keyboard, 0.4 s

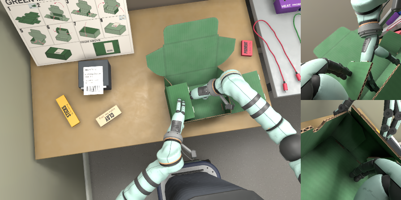R 180 972 202, -1 100 0, -100 -1 -6, 76, tips 13 -6 104, 18 81 105, 4 83 105. L 109 905 130, 15 88 46, -9 47 -88, 81, tips 14 17 99, 19 -85 105, 3 -90 105. Base. Camera 1810, 0 98 20, 100 0 0

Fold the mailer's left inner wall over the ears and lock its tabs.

R> d44 r66 w11 i5 q6 j5 x36 thumb 0 14 0 index 0 -10 0 middle 0 -12 0 L> x4 thumb -1 -1 0 index -1 1 0
